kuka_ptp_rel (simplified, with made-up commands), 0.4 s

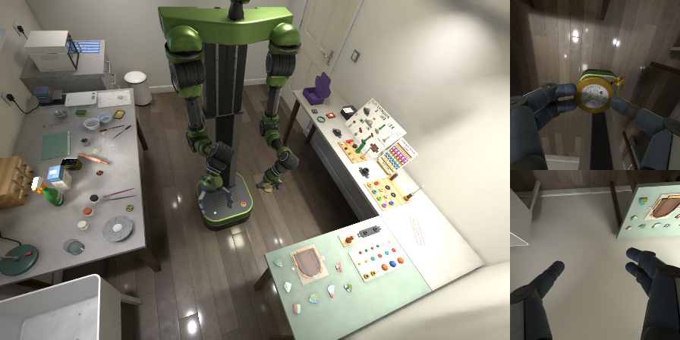R joints -9 2 130 -46 -93 -83, 567 -239 472, 71 0 -71, 0 100 0, 90, tips 0 -54 145, 12 53 147, -12 53 147. L joints -10 2 111 40 -102 112, 459 81 304, 0 0 -100, 0 -100 0, 41, tips 0 27 127, 12 -31 132, -12 -31 132. Torso joints 809. Base. Camera 980 -362 1342, -51 33 -80, 38 92 14

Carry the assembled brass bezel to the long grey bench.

R: PTP_REL {A1 0.12, A2 -0.27, A3 0.43, A4 0.10, A5 0.01, A6 -0.09}
R: GRIP(89.9)
L: PTP_REL {A1 -0.20, A2 -0.23, A3 0.42, A4 -0.10, A5 0.02, A6 0.19}
L: GRIP(26.6)
SET_base({forward 71.0, left 70.6, turn_left 14.35})
